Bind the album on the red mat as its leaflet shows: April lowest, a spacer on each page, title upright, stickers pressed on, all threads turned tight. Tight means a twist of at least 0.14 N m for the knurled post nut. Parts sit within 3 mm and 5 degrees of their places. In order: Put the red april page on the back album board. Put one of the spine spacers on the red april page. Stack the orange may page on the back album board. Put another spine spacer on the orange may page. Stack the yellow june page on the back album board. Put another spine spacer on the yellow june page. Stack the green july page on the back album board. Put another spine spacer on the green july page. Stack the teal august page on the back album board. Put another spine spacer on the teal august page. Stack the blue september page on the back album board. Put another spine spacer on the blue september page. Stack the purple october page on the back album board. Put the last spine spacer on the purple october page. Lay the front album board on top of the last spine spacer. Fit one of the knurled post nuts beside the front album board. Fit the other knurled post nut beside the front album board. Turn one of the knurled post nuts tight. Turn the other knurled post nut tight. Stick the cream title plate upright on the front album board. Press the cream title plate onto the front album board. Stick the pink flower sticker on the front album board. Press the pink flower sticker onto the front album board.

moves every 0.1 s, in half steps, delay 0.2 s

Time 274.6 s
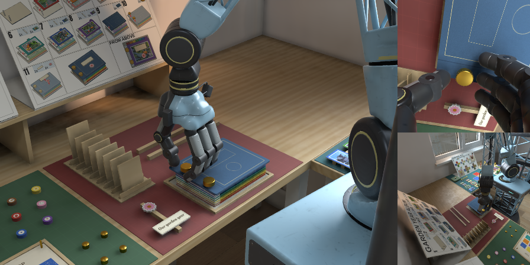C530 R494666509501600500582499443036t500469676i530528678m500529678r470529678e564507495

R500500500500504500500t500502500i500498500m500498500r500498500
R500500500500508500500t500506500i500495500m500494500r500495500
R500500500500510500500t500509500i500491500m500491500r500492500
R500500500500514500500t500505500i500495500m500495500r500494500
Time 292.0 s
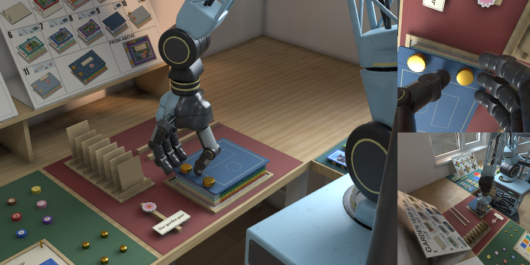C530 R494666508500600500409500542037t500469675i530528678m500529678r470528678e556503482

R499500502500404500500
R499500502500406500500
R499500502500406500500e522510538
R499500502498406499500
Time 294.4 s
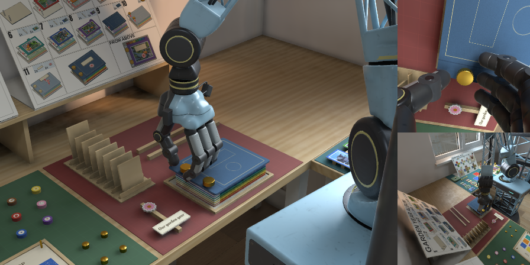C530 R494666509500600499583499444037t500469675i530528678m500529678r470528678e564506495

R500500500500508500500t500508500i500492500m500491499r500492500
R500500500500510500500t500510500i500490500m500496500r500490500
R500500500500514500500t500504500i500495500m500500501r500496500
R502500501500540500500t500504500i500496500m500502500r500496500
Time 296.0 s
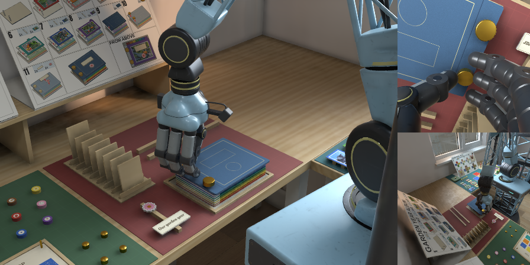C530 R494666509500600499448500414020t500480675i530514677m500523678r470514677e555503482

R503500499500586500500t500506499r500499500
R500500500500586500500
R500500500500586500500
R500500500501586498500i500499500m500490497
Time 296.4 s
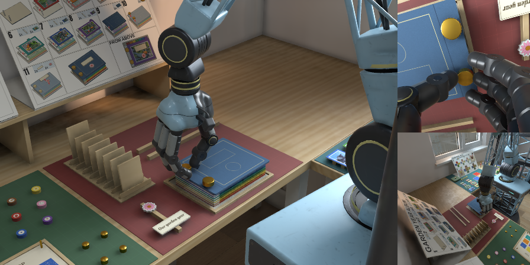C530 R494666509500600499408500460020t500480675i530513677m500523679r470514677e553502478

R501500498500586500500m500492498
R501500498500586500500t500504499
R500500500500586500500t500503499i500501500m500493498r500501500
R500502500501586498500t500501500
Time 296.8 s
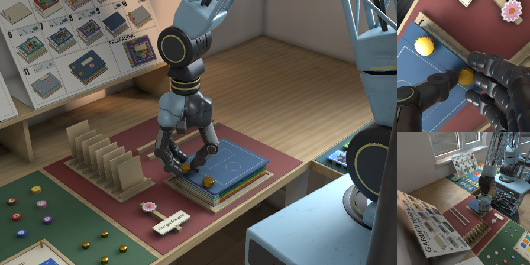C530 R494666508500600499404500527020t500481675i530513677m500524679r470513677e550502473

R500502500500586500500i500502501m500494498r500502501
R498500499500586500500t500501500
R498500499500586500500
R498500499501586498500i500501500
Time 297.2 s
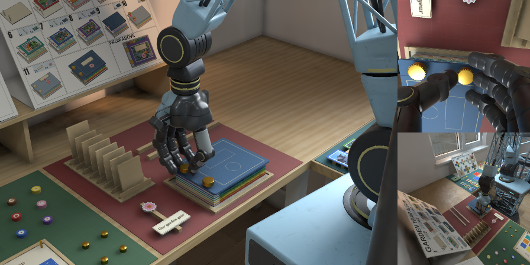C530 R494666508500600499431501572020t500480676i530514677m500523679r470514677e548502471

R500502500500586500500t500501499m500495499r500501500
R500500500500586500500
R500500500500586500500m500496499
R498500499501582498500t500503499m500495499
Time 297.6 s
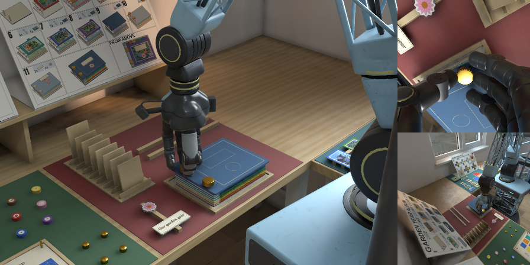C530 R494666508500600499492501600021t500479676i530515678m500523679r470515678e545502467

R498500499503578499500t500505498i500499499m500494498r500498499
R497500501502574501500t500506498i500498499m500493498e496502494
R499500502500574500500t500506498
R499500502500574500500m500492498e500500504
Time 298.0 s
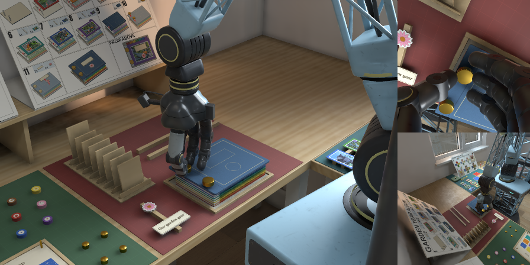C530 R494666508501600500548500588020t500479675i530515677m500522679r470515677e543502464

R500502500500574500500t500506498i500499500m500493498r500499500
R499502502500576500500e501500503
R499502502500576500500
R501500503500574500500t500505499m500494498e500500500
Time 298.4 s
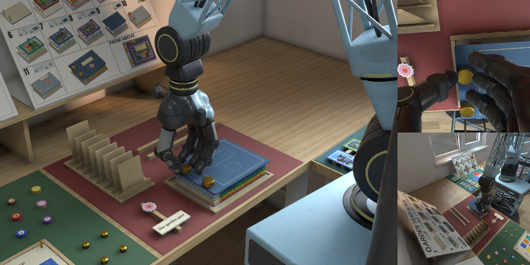C530 R494666508500600499582500558019t500480675i530513677m500522679r470514677e543502464

R502500501500574500500t500504499m500493498e499500502
R501502503500576500500e500500504
R499502502500576500500t500504499i500501500m500494498r500501500e499502502
R501500503500574500500t500503499e499500502
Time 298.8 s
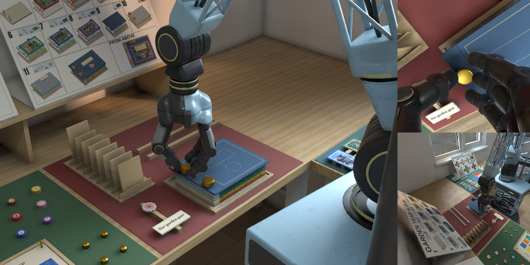C530 R493666508500600499600500502019t500480676i530513677m500522679r470513677e543502464

R501500503500566500500m500495498
R502502501500540500500m500494498
R500502500
Rt500504499
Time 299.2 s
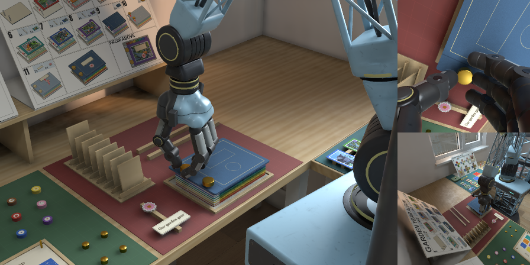C530 R493666509500600499589500454019t500480676i530514677m500522678r470514677e542502464

Rm500493498
Rm500494498
R500500500501498498500t500502499m500497499
R500500500501494498500t500499500m500501500
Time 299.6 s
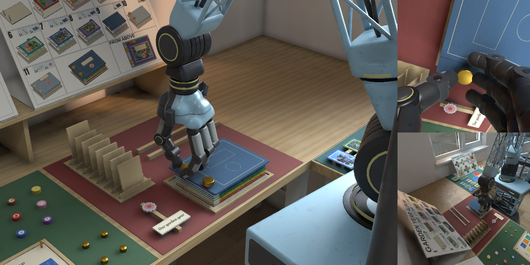C530 R493666509500600499588500453019t500480676i530514677m500522678r470514677e542502464

R500502500500490500500i500501500r500501500
R502502501500488500500t500499500m500501500
R500500500500466500500t500498500i500502500m500501500r500502500
R499500497500434500500t500497500i500503500m500502500r500503500
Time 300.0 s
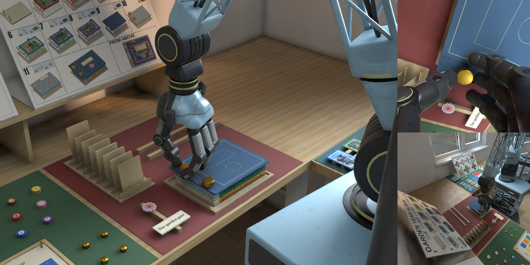C530 R493666509500600500590500457022t500479676i530514677m500524679r470515677e542502464

R501500498500412500500t500493500i500508500m500505500r500508500
R501500498500404500500t500492500i500512501m500507500r500511501
R500500500500404500500m500505500r500510501
R500500500498404499500i500507501m500502500r500507501
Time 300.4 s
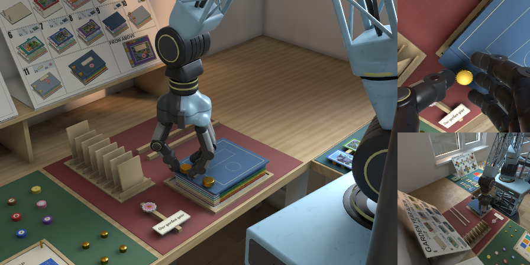C530 R494666508501600500599499511032t500473676i530521677m500528679r470521677e544502467

R501500498498404499500m500499499
R501500498499404502500e521500522
R503500499499404502500
R503500499500406500500
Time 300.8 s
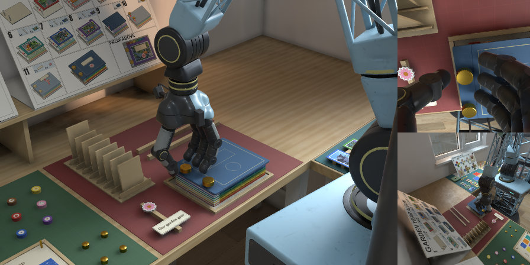C530 R493666508501600500570500571037t500470676i530528678m500529678r470528678e547502470

R501500498500406500500
R501500498500404500500
R502500501500404500500
R502500501500404500500
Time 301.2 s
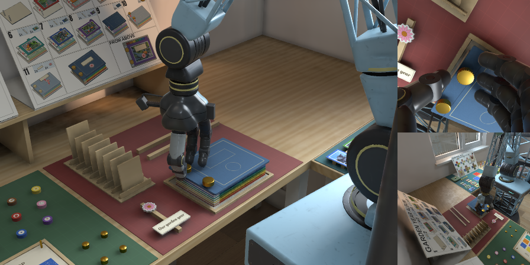C530 R494666508501600500510500600036t500470676i530528678m500529678r470528678e550502474

R502500501498406499500
R504500502498404499500
R502500501499404502500
R502500501499404502500
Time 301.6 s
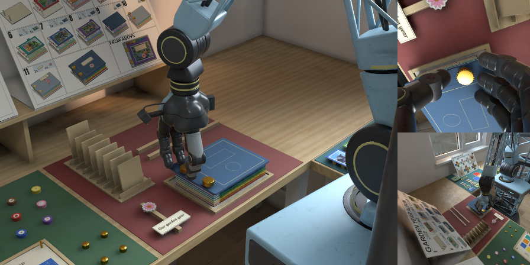C530 R494666508501600500445501584036t500470676i530528678m500529678r470528678e553502478

R502500501500406500500
R501500503500406500500e517506530
R501500503500404500500
R501500503500404500500
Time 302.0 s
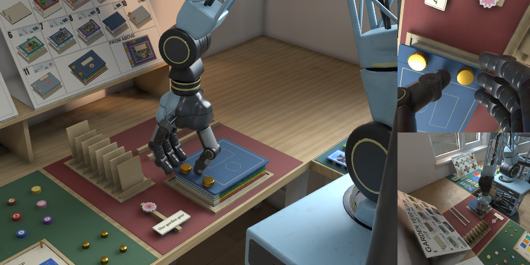C530 R494666508500600500405500531036t500470676i530528678m500529678r470528678e556503482

R499500502500404500500
R499500502500406500500
R499500502500406500500
R498500499500404500500
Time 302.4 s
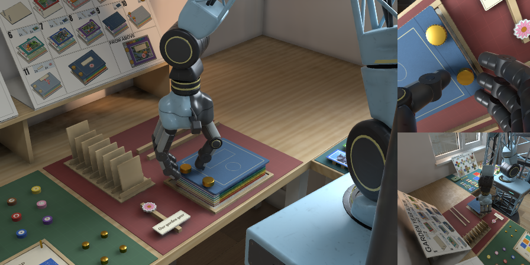C530 R494666509500600500407500464036t500470676i530528678m500529678r470528678e560504488

R500500500500410500500
R499500502500418500500e514508524
R497500501500422500500e510506517
R497500501500424500500e504502506
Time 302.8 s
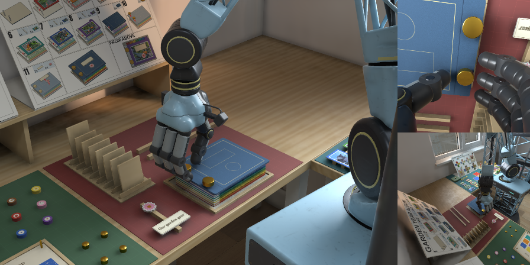C530 R494666509500600500441500420036t500470676i530528678m500529678r470528678e563505492

R500500500500424500500e500500500
R500500500500424500500e499500497
R500500500500424500500e501500503
R499500502500424500500e499502502
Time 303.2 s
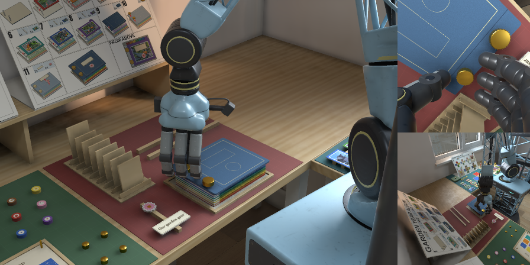C530 R494666509500600500498500400036t500470676i530528678m500529678r470528678e564506494

R498500499500424500500e496500498
R498500499500424500500e500500500
R500500500500424500500e500500500
R500500500500424500500e500500500
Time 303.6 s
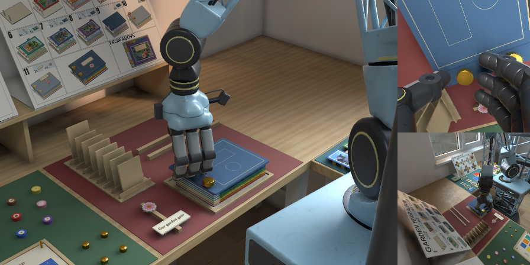C530 R494666509500600500550500413036t500470676i530528678m500529678r470528678e564506494

R499500497500432500500e501500503
R499500497500460500500
R500500500
hold
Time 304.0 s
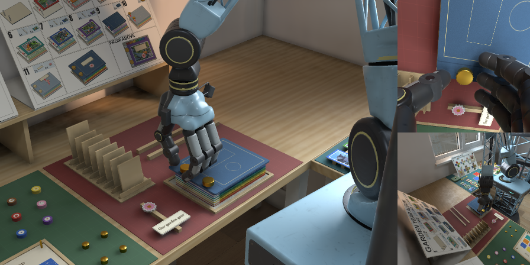C530 R493666509501600500581499442036t500470676i530528678m500529678r470528678e564506495

R500498500500500500500
hold
R500500500r500499500
R500500500500502500500t500504500i500496500m500497500r500496500
R500500500500506500500t500507500i500493500m500493500r500492500
R500500500500510500500t500510500i500490500m500490500r500495500
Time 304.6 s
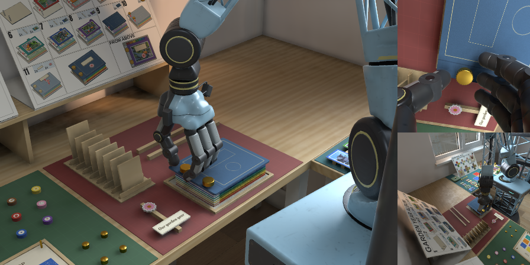C530 R493666509501600500583499444036t500470676i530528678m500529678r470528678e564506495

R500500500500512500500t500505500i500495500m500496500r500495500
R502500501500532500500t500505500i500495500r500495500
R502500501500560500500t500501500i500501500r500499500
R502500501500578500500t500504498i500499499m500497499r500499499
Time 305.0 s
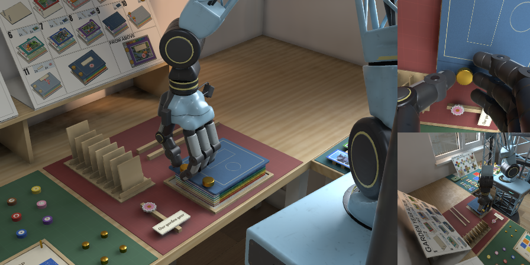C530 R493666509501600500579499439023t500477676i530520678m500523678r470522678e563506494

R502500501500584500500t500507497i500498499m500495499r500498499
R502500501500584500500
R502500501500584500500t500507498i500497499m500494499r500497499
R502500501500584500500t500506498
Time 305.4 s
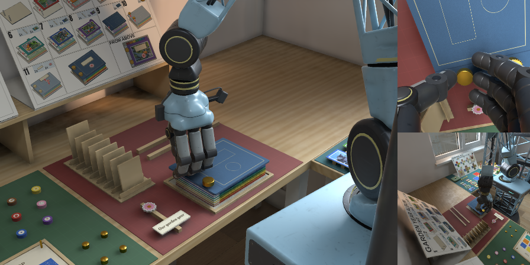C530 R494666509500600500541499409021t500479675i530519677m500523678r470519677e561505490

R500500500500584500500m500493498
R501500498500584500500i500499500m500492498r500499500
R501500498500584500500r500499500
R502500501500584500500i500499500
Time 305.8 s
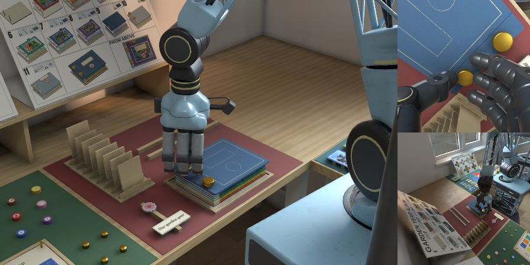C530 R494666509500600500476500403019t500481675i530516676m500523678r470517677e557503483

R502500501499584497500
R501500498499584497500r500499500
R501500498500584500500t500505499
R501500498502584501500m500491497
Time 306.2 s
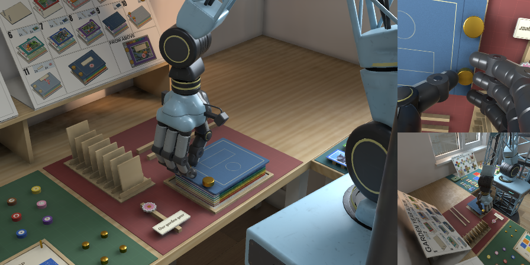C530 R494666509500600499430500428019t500481675i530515676m500523679r470516677e555503480

R500500500500584500500
R500500500500584500500i500499500
R500500500500584500500
R501500498500584500500r500499500
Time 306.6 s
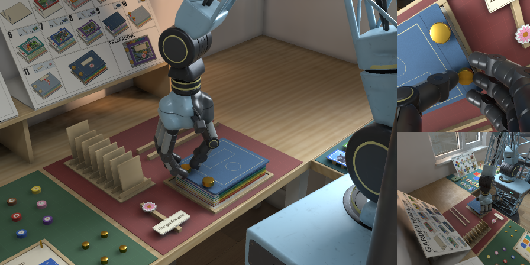C530 R494666508500600499401500487019t500481675i530515676m500523678r470515677e552502476

R500502500500584500500
R500500500500584500500
R500500500501584498500
R500500500501584498500
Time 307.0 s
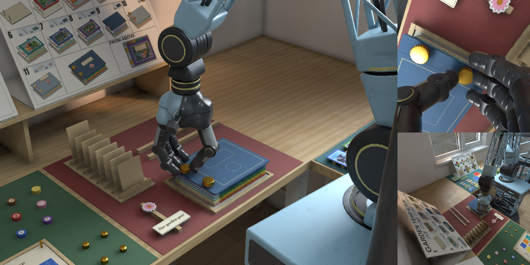C530 R494666508500600500411500545019t500481675i530514676m500523678r470514677e549502472

R500502500500584500500
R498502499500586500500t500502500i500501501m500494499r500502501
R498502499500586500500
R496504498500584500500
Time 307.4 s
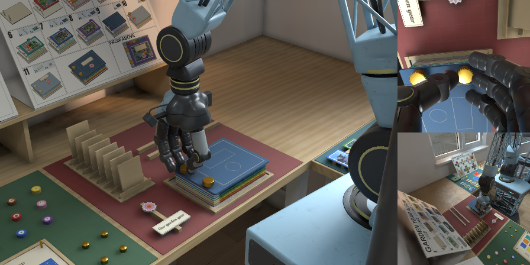C530 R494665508500600500452501588017t500481675i530514676m500521678r470514677e547502469

R498504499500584500500
R500504500500584500500
R500502500500584500500
R500504500500582500500
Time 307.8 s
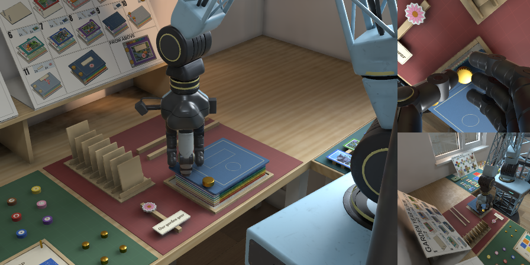C530 R494665508500600499510501600018t500480676i530515677m500521678r470516677e545502466

R498504499501578498500t500503499e493502497
R497504501501574498500m500496499
R499502502500572500500t500502499i500501500e498500504
R500502500500566500500
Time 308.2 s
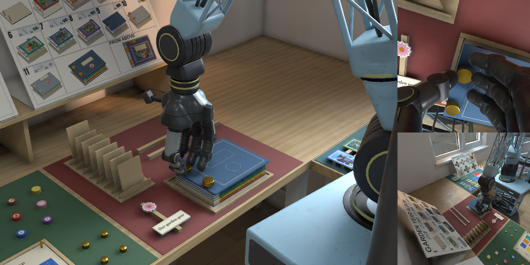C530 R494665508501600499562500579018t500480676i530515677m500521678r470516677e543502464

R502504501500542500500
Rt500503499
R500502500500502500500i500499500
hold
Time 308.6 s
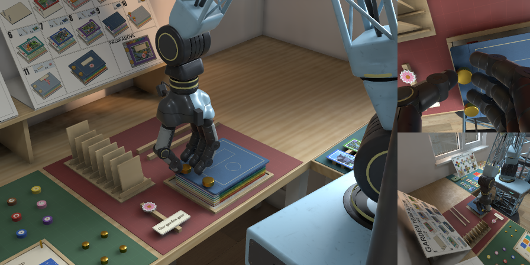C530 R494665508500600499586500551018t500480676i530516677m500521678r470516677e543502464

hold
R501502498m500496499
R501500498t500501500m500499500
R501498498t500499500i500501500m500501500
R500496500i500502500r500501500
R500486500t500498500m500501500r500502500
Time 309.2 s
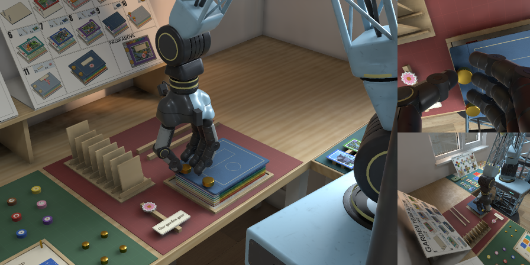C530 R494665508500600499587500550018t500480676i530515677m500521678r470516677e543502464

R500478500i500502500m500501500
R500482500t500495500i500506500m500504500r500506500
Rt500492500i500510501m500507500r500510501
R500500500t500492500i500510501m500507500r500510501
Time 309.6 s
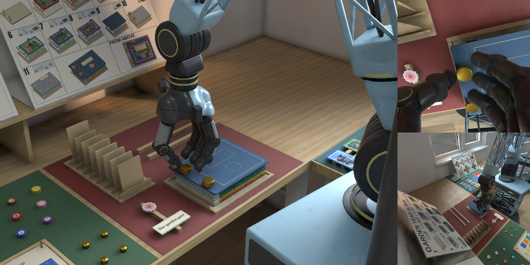C530 R494662508500600499586500550021t500478676i530517677m500522678r470518677e546501462

Rm500504499
Rm500501500
Rt500495501i500507501m500503501r500507501
Rt500483505i500523503m500517505r500523503
